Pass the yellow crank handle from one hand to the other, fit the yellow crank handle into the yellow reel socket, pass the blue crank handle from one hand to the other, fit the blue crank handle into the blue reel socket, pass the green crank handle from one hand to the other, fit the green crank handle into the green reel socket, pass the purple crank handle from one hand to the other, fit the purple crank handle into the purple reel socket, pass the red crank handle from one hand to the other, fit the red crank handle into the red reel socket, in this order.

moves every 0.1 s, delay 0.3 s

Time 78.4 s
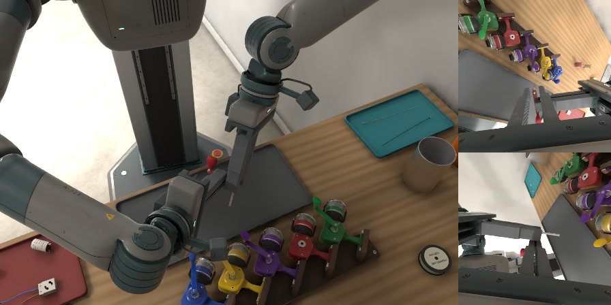C553 R496663360538547580479589459003e399617351 L501664355479589459463454419022e582575427

hold
hold
hold
hold
R499499501500500500517
R499498500
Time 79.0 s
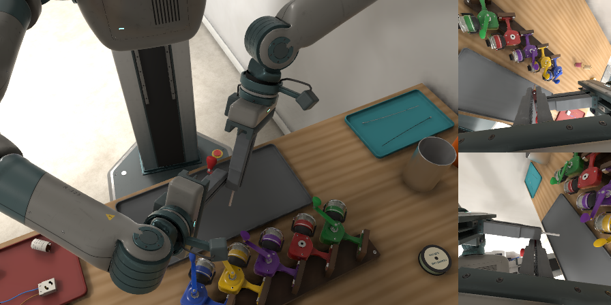C553 R496663360537546580479589459003e399617351 L501664355479589459464454419009e582575427

R498497498
R496495495
R493491488
R489488482 L500499500
R489487481 L504499498501501499500
R490489485 L510500496504503497500
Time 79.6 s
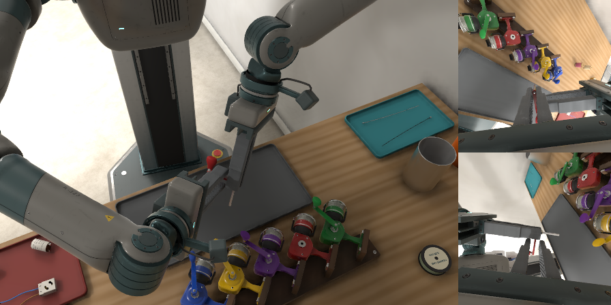C553 R495662358537546580479589459020e399617351 L501664355479589459464454419009e582574427

R494492490 L522501490509505493500
R496495495 L534502484513507490500
L545506479516509488500
L551510476517510487500
L552517476518511488500
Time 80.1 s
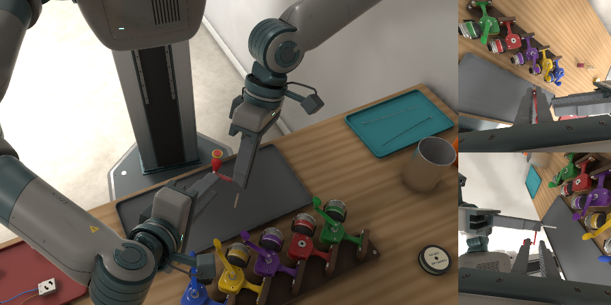C553 R492657351537546580479589459020e401615351 L506665352482592465458461418009e581575426

L548522478517511488500
R499499501 L538524483514509490500e479519470
L526523489510506492500
L515516495506504495500
L506508499
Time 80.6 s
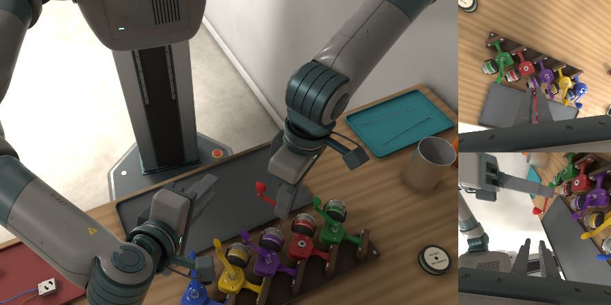C553 R492657351537546580479589459020e401615351 L528671342495600492442491419009e575582416

hold
L500500500
hold
hold
L499499501
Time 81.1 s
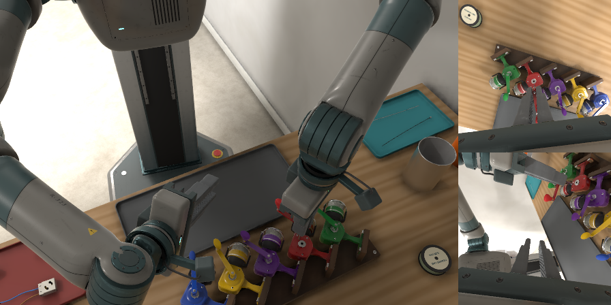C553 R491657351537546580479589459020e401615351 L533677340500600500438500422009e573584412

hold
L501501500
L504503499
L504505499
L503505499
L501504500
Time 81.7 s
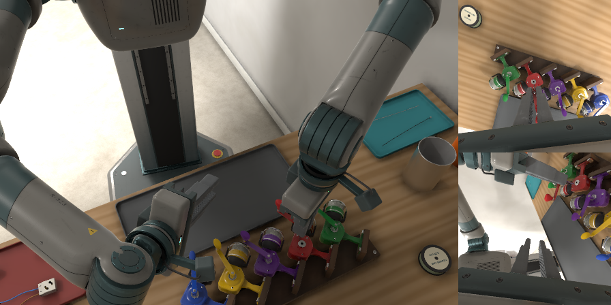C553 R491657351537546580479589459020e401615351 L534678340500600500438500422009e573585412

L500503501
L500503501
L500504501500501500500
L500503500500507500500
L501502500500514500500
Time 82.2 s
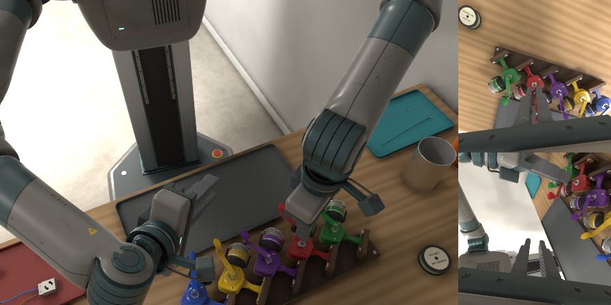C553 R492657351537546580479589459020e401615351 L535680339500600500438500422009e573586411

L501503501500519500500
L501503503499521500500
L500503503499522499500
L498503503500523499500
L497503501501523500500
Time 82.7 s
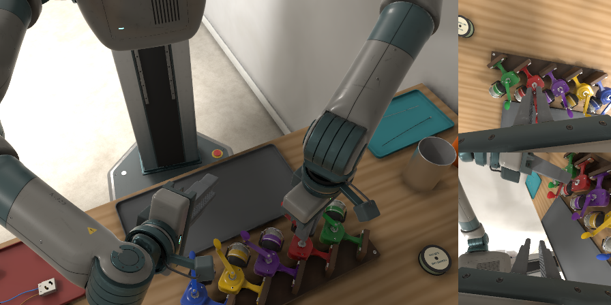C553 R491657351537546580479589459020e401615351 L535680339500600500424500435009e574588412

L497503500501522500500
L499503499501522501500
L500503499500522501500
L501502500500522501500e500506498
L500498501499522500500
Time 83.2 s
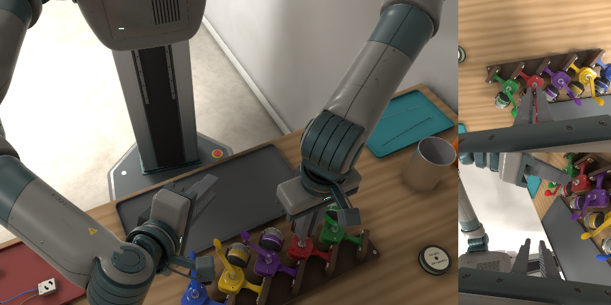C553 R492657351537546580479589459020e401615351 L535681339501600500406501467009e574590411

L499497502499522500500
L499499501500498500500
hold
hold
hold
